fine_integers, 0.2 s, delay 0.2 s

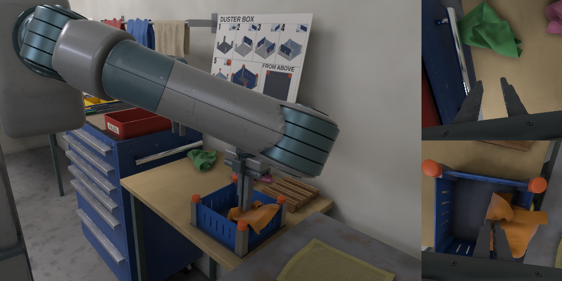R 493 -270 931, 0 0 -100, 17 -99 0, 6. L 544 210 1012, 0 0 -100, 13 -99 0, 38. Base. Camera -32 -847 1428, 54 77 -36, 82 -57 1
49257,-27020,93113,31284,2617,-3,638,54427,20997,101245,-31319,-1984,-26,3846,0,0,0

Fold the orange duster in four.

49145,-26498,92818,31279,2614,-2,510,54433,20999,101243,-31328,-1983,-24,3846,-24,14,4
